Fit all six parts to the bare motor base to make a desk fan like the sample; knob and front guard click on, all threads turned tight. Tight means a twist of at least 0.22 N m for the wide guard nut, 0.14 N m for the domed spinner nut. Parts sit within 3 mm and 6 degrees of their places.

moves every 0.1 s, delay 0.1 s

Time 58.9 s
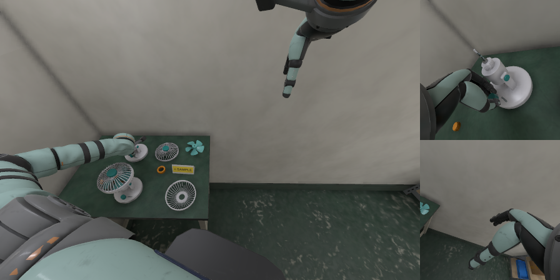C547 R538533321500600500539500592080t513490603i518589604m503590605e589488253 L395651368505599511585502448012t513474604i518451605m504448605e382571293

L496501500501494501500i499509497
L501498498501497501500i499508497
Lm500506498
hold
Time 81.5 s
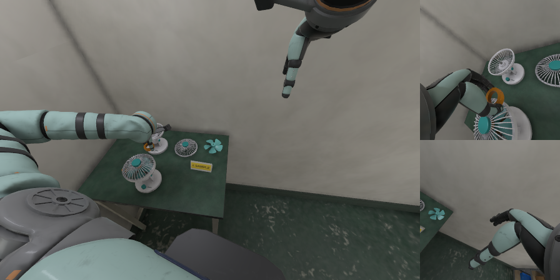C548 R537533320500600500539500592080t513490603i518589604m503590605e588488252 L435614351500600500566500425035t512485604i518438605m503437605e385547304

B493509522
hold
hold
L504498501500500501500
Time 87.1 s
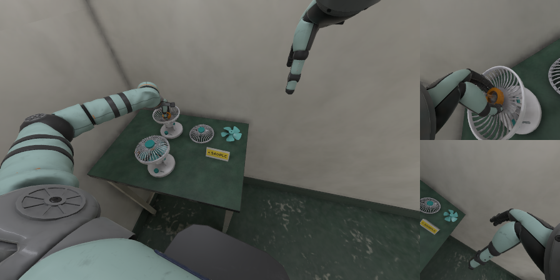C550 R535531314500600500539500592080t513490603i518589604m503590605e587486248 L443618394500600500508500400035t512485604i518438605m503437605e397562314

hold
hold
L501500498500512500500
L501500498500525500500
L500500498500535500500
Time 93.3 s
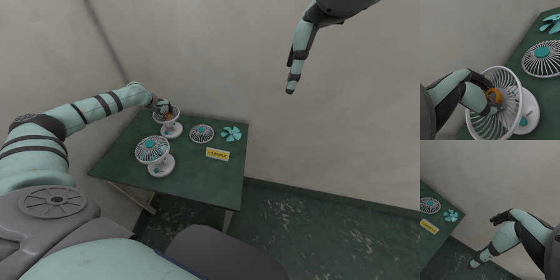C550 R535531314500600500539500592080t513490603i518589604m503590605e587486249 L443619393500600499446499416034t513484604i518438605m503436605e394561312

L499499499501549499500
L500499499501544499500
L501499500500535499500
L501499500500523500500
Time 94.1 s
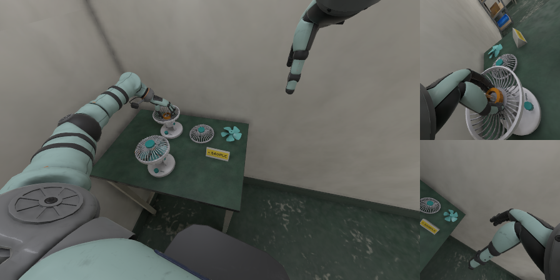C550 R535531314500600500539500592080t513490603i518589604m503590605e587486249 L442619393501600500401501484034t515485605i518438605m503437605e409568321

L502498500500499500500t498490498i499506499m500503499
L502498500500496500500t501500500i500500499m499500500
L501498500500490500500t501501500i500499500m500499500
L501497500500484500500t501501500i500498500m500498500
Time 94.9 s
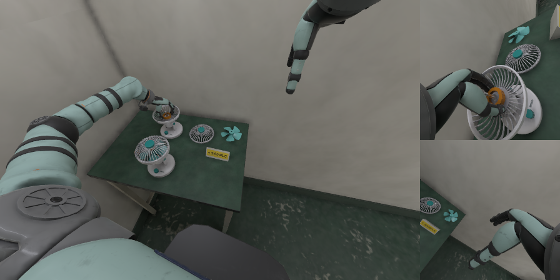C550 R535531314500600500539500592080t513490603i518589604m503590605e588486248 L443618393499600499424499435042t515489604i518435605m503433605e399565314

L501498498500454499500t500501500i500499500
L501498499500454500500t499500500i500499500
L501498500501453500500t498500500i500498500
L500498500501453500500
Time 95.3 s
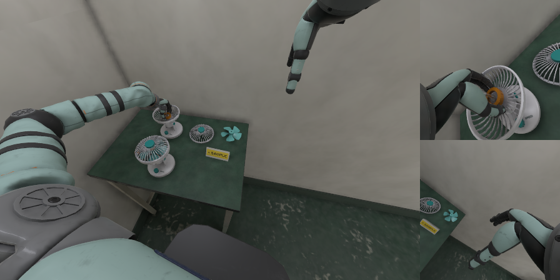C550 R535531314500600500539500592080t513490603i518589604m503590605e587486248 L443619393500600499485499401043t515489605i518434605m503433605e395558312

L500497500500453501500
L500497500500453501500m500499500
L500498499500453501500
L500499499499453501500
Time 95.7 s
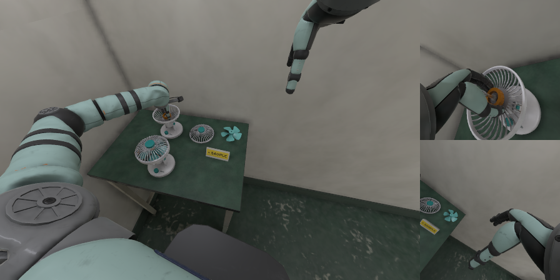C550 R535531314500600500539500592080t513490603i518589604m503590605e587486248 L443618394502600500554499416044t513489605i518433605m503433605e402561318

L500498499499453502500
L500498498499457502500
L501498498499474502500
L501498497499491501500
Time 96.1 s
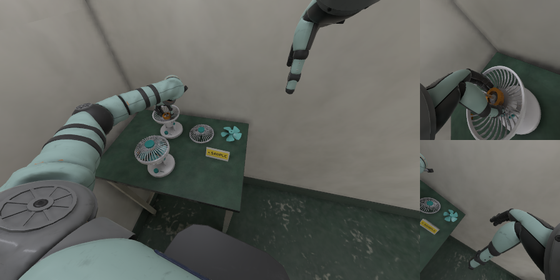C550 R535531314500600500539500592080t513490603i518589604m503590605e587486248 L442618394501600500594499466044t513489605i518433605m503432605e417565325

L500497497
hold
hold
hold
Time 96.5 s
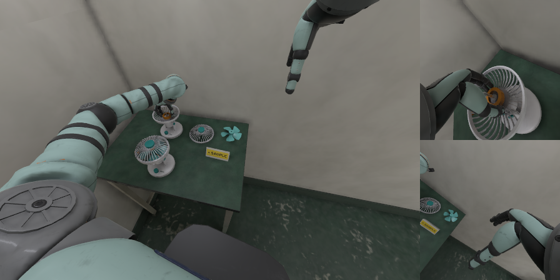C550 R535531314500600500539500592080t513490603i518589604m503590605e587486248 L442618394500600500595500469044t513489605i518433605m503432605e420565327

Lt499495500i499505500m500505500
hold
Lt500495500
Lt501500500i500499500m500499500
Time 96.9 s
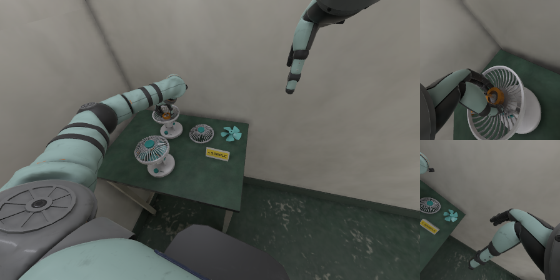C550 R535531314500600500539500592080t513490603i518589604m503590605e587486248 L442618394500600500595500469038t513486605i517436605m503436605e420565326

Lt501493499i500504500m500501500
Lt501486497i500509499m500504499
Lt501480496i500512498m500506499
Lt501482496i500512498
L500499499501506500500t501481496i499513498m500507499
L500499499500517500500
L501500498500529500500
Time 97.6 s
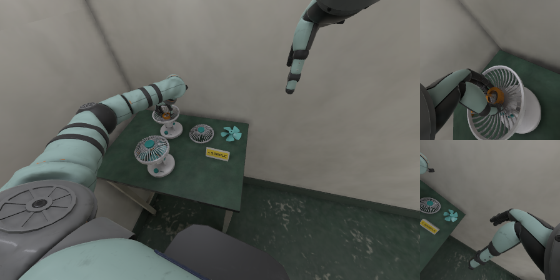C550 R535531314500600500539500592080t513490603i518589604m503590605e587486248 L442618394500600500594500466035t513484604i518437605m503437605e419565326

L501500499500541500500i500513497e469494485
L501500499500547500500
L501501498500549499500
L501501498499549499500
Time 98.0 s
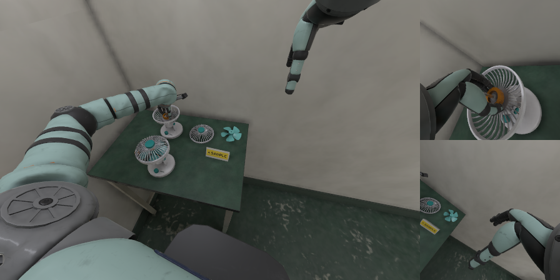C550 R535531314500600500539500592080t513490603i518589604m503590605e587486249 L443619394499600500560500420035t513484604i517437605m503437605e406563321

L501500498500549500500
L501500498500549499500
L501501498499549499500
L501500498500549499500
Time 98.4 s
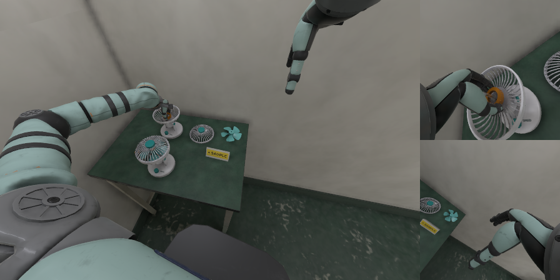C550 R535531314500600500539500592080t513490603i518589604m503590605e587486249 L443619394499600499490499401035t512484604i518437605m503437605e396559313

L500500499500548499500
L500500499500548499500
L501500499500549499500
L501500499500545499500
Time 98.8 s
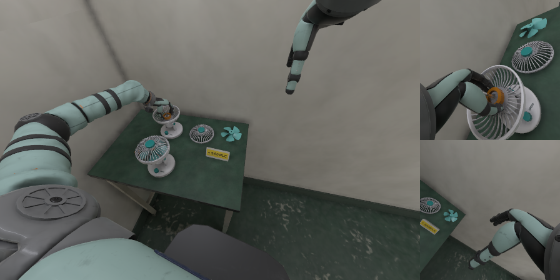C550 R535531314500600500539500592080t513490603i518589604m503590605e588486249 L442619394499600500425499434035t513485604i518437605m503437605e397562314

L501500499500536499500
L502500498500523500500
L502500498500510500500
hold
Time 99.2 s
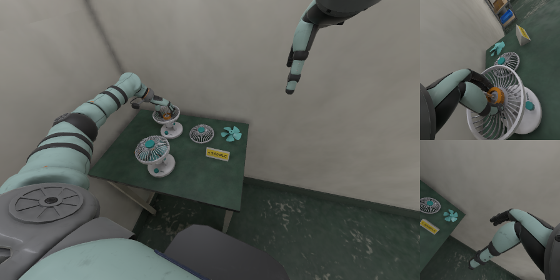C550 R535531314500600500539500592080t513490603i518589604m503590605e587486248 L442619393500600501402500481034t514485605i518437605m503438605e408567320

Lt499480496m501505499
hold
L502500499499499500500t499490498i500506499m501502499
L502499499499497500500t501500500i500499500m499500500
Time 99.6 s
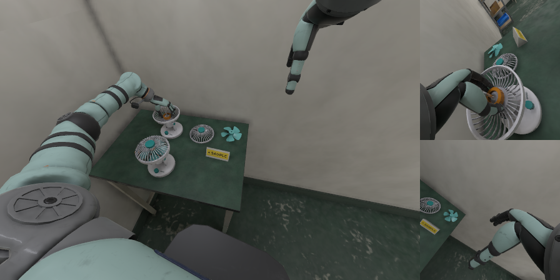C550 R535531314500600500539500592080t513490603i518589604m503590605e587486248 L442619393500600501401500484035t513485605i518438605m503438605e409567321

L502499499500493500500t501501500m499499500
L501498499500488500500t501501500i500498500m499498500
L501498499500478500500t501501500i500497500m500497500
L501498498501465500500t501501500i500497500m500497500
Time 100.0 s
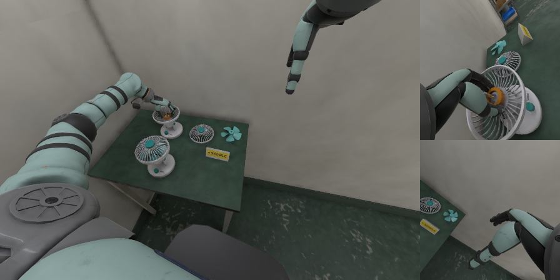C550 R535531314500600500539500592080t513490603i518589604m503590605e587486248 L443619393499600500404499473039t513488605i518436605m502437605e406567319

L501497498501457500500t501502500m500497500
L501497498501454499500t500501500
L501498498501454499500i500499500
L501498499500454499500m501499500
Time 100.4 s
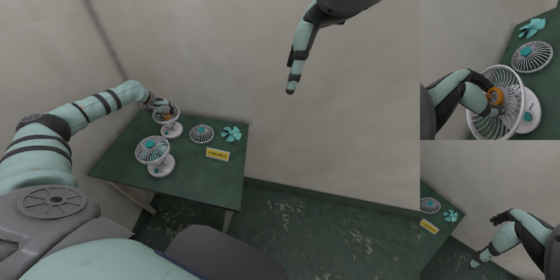C550 R535531314500600500539500592080t513490603i518589604m503590605e588486248 L443619394499600500437499422043t514490605i518434605m502433605e395560312

L501498500500454500500
L501499500501454500500t499499500
L500498500501453500500e518506515
L500497499500453501500
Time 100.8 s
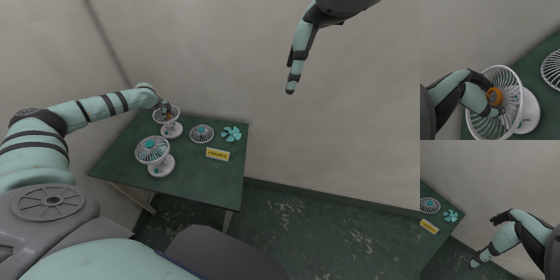C550 R535531314500600500539500592080t513490603i518589604m503590605e587486248 L443619394501600500503500400044t513490605i518433605m503432605e396558314

L500497499500453502500
L500498500500453501500
L500498499500453501500
L500498499499453501500
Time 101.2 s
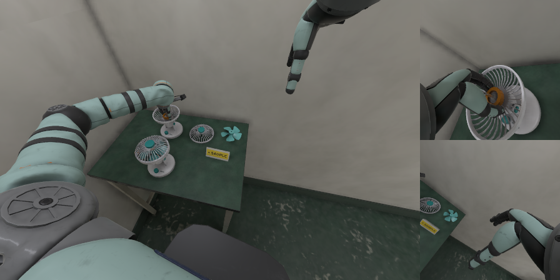C550 R535531314500600500539500592080t513490603i518589604m503590605e587486248 L442619394501600500568499427043t513489605i518433605m503432605e408562321

L501497498499465502500
L501497497499484502500
hold
L501498498
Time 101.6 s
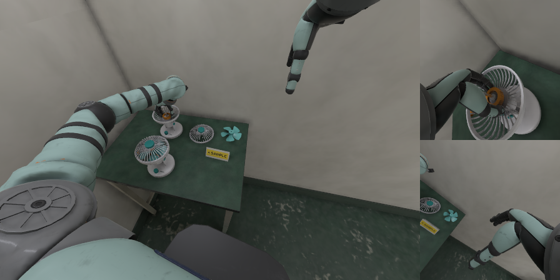C550 R535531314500600500539500592080t513490603i518589604m503590605e587486248 L442619394500600500595500468043t513489605i518433605m503432605e419564326

L501498498500500500500
hold
hold
Lt500495500i500505500m500505500
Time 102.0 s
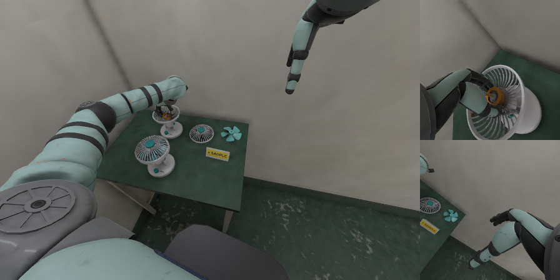C550 R535531314500600500539500592080t513490603i518589604m503590605e587486248 L442619394500600500595500469043t513489605i518433605m503432605e420564327

hold
Lt500495500m500505500
Lt500499500i500500501m499500500
Lt500492499i500504500m500502500
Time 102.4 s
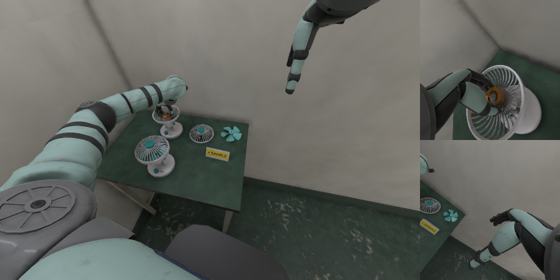C550 R535531314500600500539500592080t513490603i518589604m503590605e587486248 L442619394500600500595500469038t513486605i518435606m503436605e420564327

Lt501485497i499509499m500504499
Lt501480495i499513497m501506498
L500498499
L500498499500506500500t502481495i500514497m500508498
L500499499500517500500
L500499499500529500500
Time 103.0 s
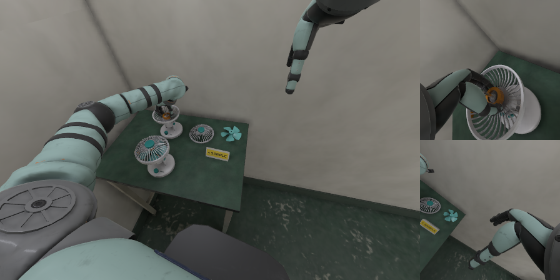C550 R535531314500600500539500592080t513490603i518589604m503590605e587486248 L442619394500600500592500462035t512484604i518437605m503437605e419564326

L500500499500540500500t502480495e469495485
L501500499500547500500
L501500499500549499500
L501500499500548499500
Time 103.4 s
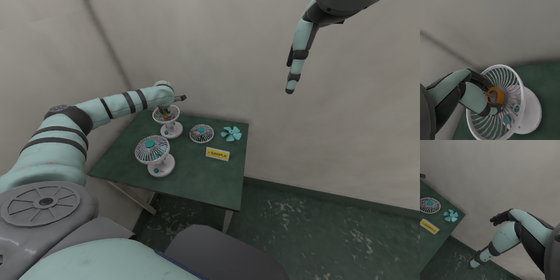C550 R535531314500600500539500592080t513490603i518589604m503590605e587486249 L442619394499600500552500415034t513485604i518437605m503438605e406562321

L501499499500548499500
L501500498500549499500
L501500498500549499500
L501500499500548499500
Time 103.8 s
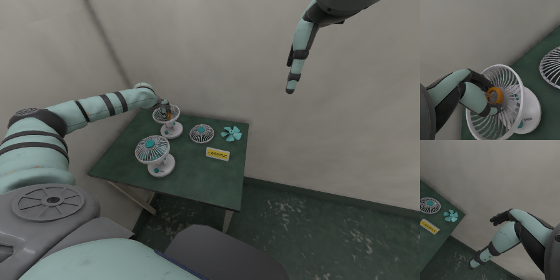C550 R535531314500600500539500592080t513490603i518589604m503590605e588486249 L443619394499600499481499402034t513484604i518437605m503438605e396558313

L500499499500547499500
L500499499500546499500
L501499499500547499500
L501499499500544499500
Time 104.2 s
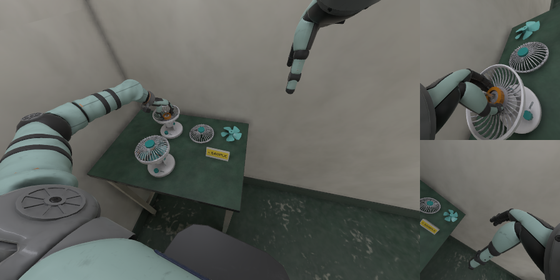C550 R535531314500600500539500592080t513490603i518589604m503590605e587486248 L442619394499600500421499439034t514485604i518437605m503438605e396561313

L501499499500537499500
L502499499500525500500t499480495m501505499
L502499498500511500500
hold
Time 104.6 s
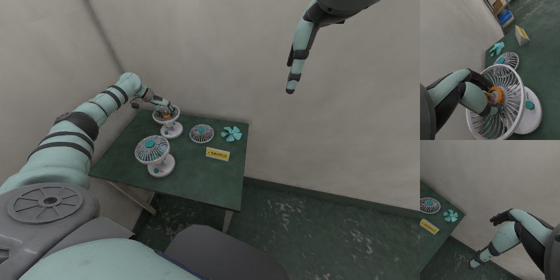C550 R535531314500600500539500592080t513490603i518589604m503590605e587486248 L442619394500600500402500482034t514485604i518438605m503438605e408567320

hold
hold
L502498499500499501500t500489498i499507499m500503499
L502498499500496501500t500499500i500501500m500501500
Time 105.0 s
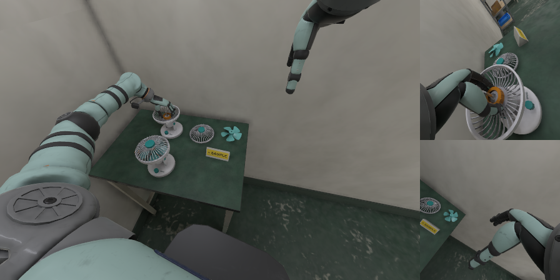C550 R535531314500600500539500592080t513490603i518589604m503590605e588486248 L442619393500600500402500482034t513485604i518438605m503438605e409567321

L502498498500491500500t500501500i500499500m500499500
L501497498500483499500t500501500i500498500m500498500
L500497499500468500500t501500500i500497500m500497500e475489485
L501497499500454501500t501501500i500497500m500497500
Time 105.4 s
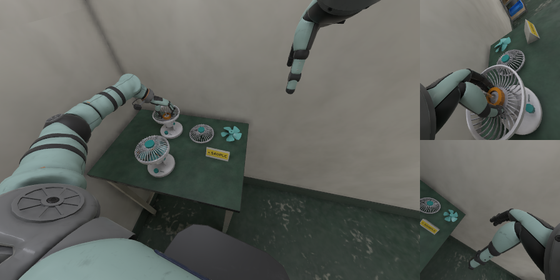C550 R535531314500600499539500592080t513490603i518589604m503590605e587486248 L442619393500600500408499461039t512488604i518436605m503437605e404566318

L501497498500450500500t501502500i500497500m500497500
L501498498501452499500
L502498498501453500500t500501500m500498500
L502498499500452500500
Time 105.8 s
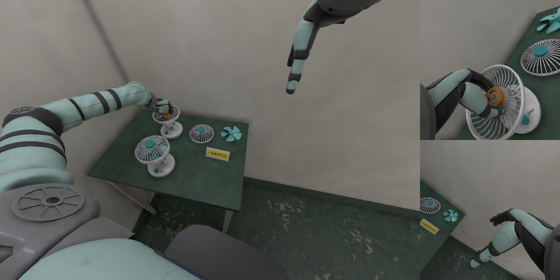C550 R535531314500600500539500592080t513490603i518589604m503590605e588486248 L443619393499600499458499409044t513490604i518433605m503434605e395556313

L500498501501450500500t500499500
L499497501501448501500
L499497500501446501500t499499500
L500498500501446502500
